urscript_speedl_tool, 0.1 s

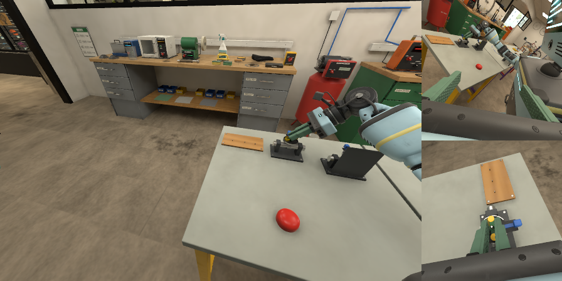R 312 340 468, -67 72 18, 26 0 97, 12. L -268 117 81, 94 24 23, 30 -38 -87, 110. Base. Camera 432, 0 61 79, 100 0 0

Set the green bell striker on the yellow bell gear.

speedl(in_tool([0.000, 0.000, 0.000, -0.01, -0.03, -0.01]), a=5) # right
rq_move(205) # right
speedl(in_tool([0.000, 0.000, 0.000, 0.00, 0.00, 0.00]), a=5) # left
rq_move(0) # left
set_base([0.000, 0.000, 0.00])
